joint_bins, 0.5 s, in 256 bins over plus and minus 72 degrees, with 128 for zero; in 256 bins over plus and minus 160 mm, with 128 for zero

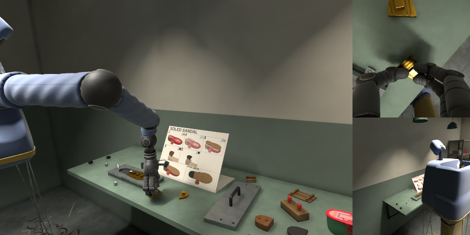R joints 94 73 -120 113 -66 -9 -90, 570 -524 34, -1 0 -100, -79 -62 1, 8, tips 0 -16 157, 15 14 160, -15 15 160. Torso joints 797. Base. Camera -33 -1477 620, 62 76 -20, 76 -64 -8

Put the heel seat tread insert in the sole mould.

128 128 129 128 127 128 128 0 128 128 128 128 128 128 128 128 128 128 128 128 128
